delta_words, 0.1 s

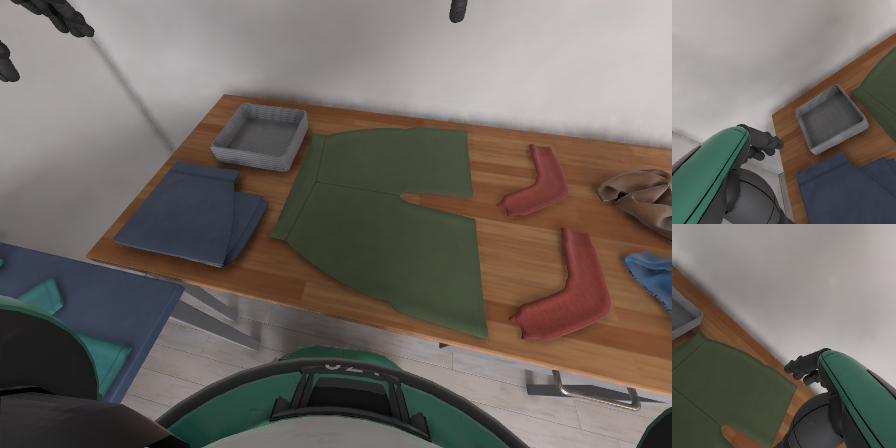R 130 92 379, 1 100 -1, 10 1 99, 96, tips 15 -12 123, 21 106 124, 4 106 125, -13 107 122, -28 104 102. L -343 125 335, -1 100 -1, -10 -1 -99, 96, tips 15 12 123, 21 -106 124, 4 -106 125, -13 -107 122, -28 -104 102. Base. Head 6 52. Camera 1312, -1 84 54, 100 1 0

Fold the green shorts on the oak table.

R down 21 L down 21 away 1 B500500500 E501500
